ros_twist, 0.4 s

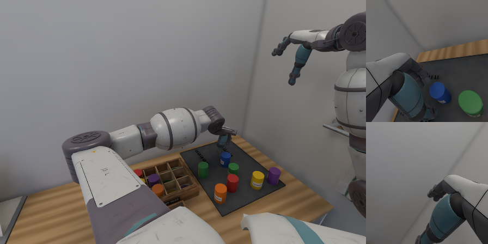R 789 99 539, 52 24 -82, 74 35 57, 119, tips 21 -14 152, 30 130 154, 6 130 155. L 783 291 122, 0 0 -100, -97 25 0, 56, tips 21 -20 154, 34 -96 154, 9 -96 154. Base. Camera 62 257 663, 83 28 -48, 30 -95 -3

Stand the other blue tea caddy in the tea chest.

right_twist: {linear: {x: 0.000, y: 0.000, z: 0.000}, angular: {x: 0.00, y: 0.00, z: 0.00}}
right_gripper: {position: 0.119}
right_thumb: {thumb_x: 0.000, thumb_y: 0.000, thumb_z: 0.000}
right_index: {index_x: 0.000, index_y: 0.000, index_z: 0.000}
right_middle: {middle_x: 0.000, middle_y: 0.000, middle_z: 0.000}
left_twist: {linear: {x: 0.027, y: -0.041, z: -0.024}, angular: {x: 0.00, y: 0.01, z: -0.03}}
left_gripper: {position: 0.056}
left_thumb: {thumb_x: 0.000, thumb_y: 0.000, thumb_z: 0.000}
left_index: {index_x: 0.000, index_y: 0.000, index_z: 0.000}
left_middle: {middle_x: 0.000, middle_y: 0.000, middle_z: 0.000}
cmd_vel: {linear: {x: 0.000, y: 0.000}, angular: {z: 0.000}}
